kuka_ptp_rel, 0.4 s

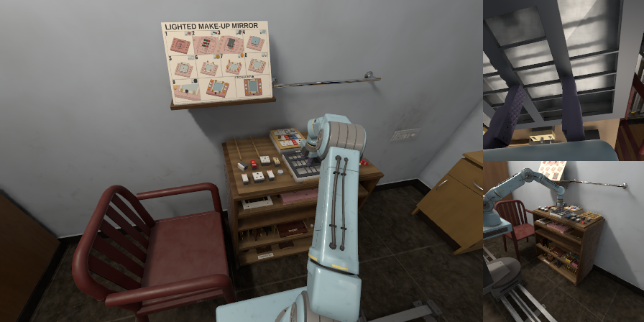R joints 26 53 2 66 -21 70 -134, 647 -277 846, 1 -1 -100, -100 -1 -1, 45. Torso joints 440. Base. Head -11 40. Camera 21 170 1437, 76 -14 -64, -19 -98 0

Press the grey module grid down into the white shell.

PTP_REL {A1 0.08, A2 0.80, A3 0.10, A4 0.29, A5 0.28, A6 -1.27, A7 0.47}
